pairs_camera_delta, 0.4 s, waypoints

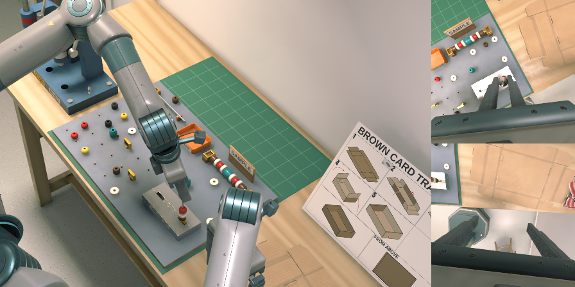R 31 292 1376, -6 68 74, 54 64 -54, 128. L -80 123 1675, 19 60 78, 31 71 -63, 23. Base. Camera 1480, 5 -67 -74

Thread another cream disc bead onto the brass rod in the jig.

R: position x=+0 y=+0 z=+0 | L: position x=-4 y=+33 z=+34 rotation rx=-0.1 ry=+0.2 rz=+0.0 grip=-23 | base forward=+0 left=+0 turn_left=+0.0
